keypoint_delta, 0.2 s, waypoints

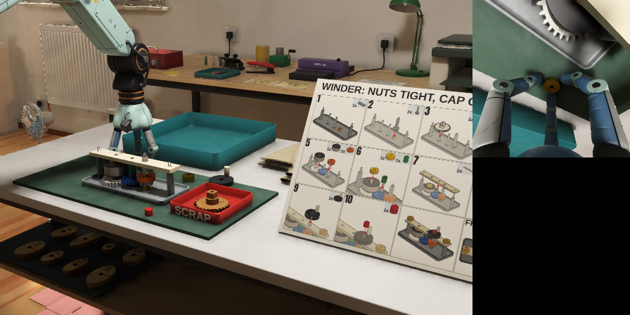R -249 436 1301, 0 100 0, -87 0 50, 37, tips 0 -27 146, 23 13 146, -23 13 147. Base. Camera 460, 0 31 95, 100 1 0

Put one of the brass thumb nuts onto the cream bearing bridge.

R501500500490500504505499496t500504500i496498500m505497500 B500500500
